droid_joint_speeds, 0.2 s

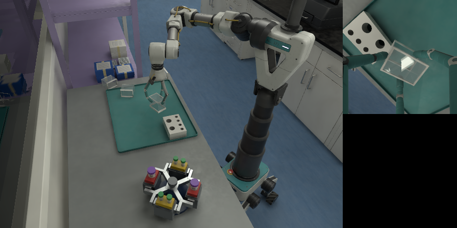R joints 43 82 -52 130 79 -87 136, 408 -401 170, 0 0 -100, -1 -100 0, 56, tips 0 -32 198, 31 18 199, -31 18 199. Torso joints 444. Base. Camera 1093 471 1054, -50 -56 -66, -75 66 1

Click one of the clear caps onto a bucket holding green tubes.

[0.33, -0.68, -0.05, -0.05, -0.07, -0.53, 0.14, 0.76, 0.000, 0.000, 0.000, 0.000, 0.000, 0.000, 0.000, 0.000, 0.000, 0.001, 0.000, 0.000, 0.00]
